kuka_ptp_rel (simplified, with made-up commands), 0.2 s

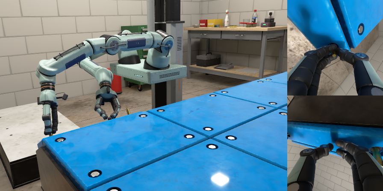R joints -3 103 59 82 46 -39 139, 575 414 36, 36 75 -56, -93 29 -22, 6, tips 0 -16 177, 15 10 175, -15 14 178. L joints 3 81 -16 28 -58 68 -124, 865 424 45, 22 50 -84, 39 74 54, 0, tips 0 12 176, 15 -2 174, -15 -3 175. Torso joints 298. Camera 1140 1492 483, -57 -78 -28, -80 60 -3

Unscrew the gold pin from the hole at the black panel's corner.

R: PTP_REL {A1 0.06, A2 0.00, A3 -0.01, A4 -0.01, A5 -0.01, A6 0.04, A7 -0.01}
R: GRIP(30.6)
R: SET_index({index_x 0.0, index_y 1.3, index_z 0.0})
L: PTP_REL {A1 -2.46, A2 1.23, A3 -11.96, A4 -0.47, A5 13.84, A6 -1.57, A7 17.70}
